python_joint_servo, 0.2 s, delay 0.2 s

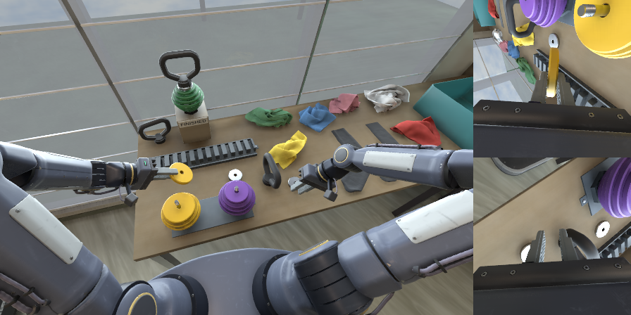R joints 74 28 51 123 -25 37 9, 345 -282 111, 12 42 -90, 28 86 43, 22. L joints -3 28 -25 119 65 53 -61, 434 142 185, 27 -76 -59, -5 60 -80, 14. Torso joints 531. Base. Camera 45 -11 756, 59 -10 -80, -16 -99 0
right.servo_j([1.298, 0.497, 0.898, 2.146, -0.428, 0.644, 0.153])
right.gripper.move(0.022)
left.servo_j([-0.057, 0.481, -0.439, 2.072, 1.140, 0.923, -1.067])
left.gripper.move(0.014)
torso.move(0.531)
base.move(0.000, 0.000, 0.000)

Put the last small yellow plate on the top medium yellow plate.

right.servo_j([0.749, 0.586, 0.551, 1.915, -0.871, 0.813, 0.690])
left.servo_j([0.329, 0.627, -0.398, 2.178, 1.181, 1.442, -1.425])
left.gripper.move(0.000)
